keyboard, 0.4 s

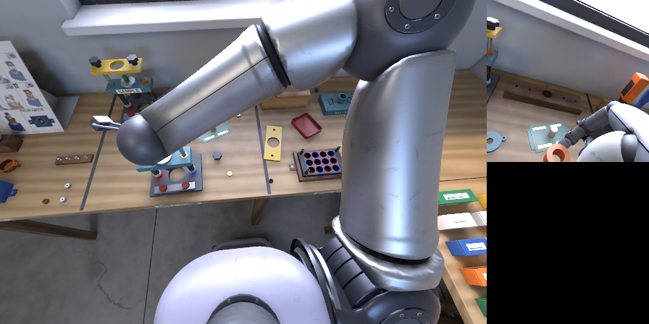R -171 379 270, -37 91 17, 41 0 91, 9, tips 13 24 105, 13 54 105, 5 36 56, -8 35 50. Base. Head -6 63. Camera 615, 0 89 45, 100 0 0

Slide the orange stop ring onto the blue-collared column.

> f12 j1 x9
